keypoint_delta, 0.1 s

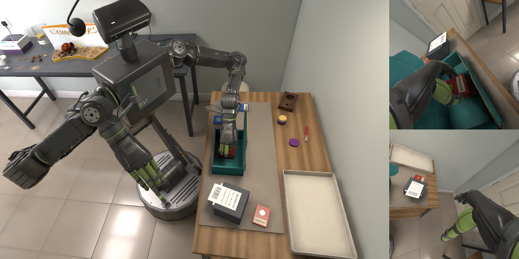R -197 589 353, 0 100 0, 74 0 -68, 96, tips 15 -12 123, 21 106 124, 4 106 125, -13 107 122, -28 104 102. L 59 896 632, 0 100 -1, 13 1 99, 52, tips 15 -12 124, 24 -77 125, 6 -80 125, -10 -43 56, -22 -42 51. Base. Camera 1764, -7 76 64, 100 9 0

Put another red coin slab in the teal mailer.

R500500500500500500500500500 L500525500498500485501500514t501482498i498508499m500509498r500500500l500500500 B500500500
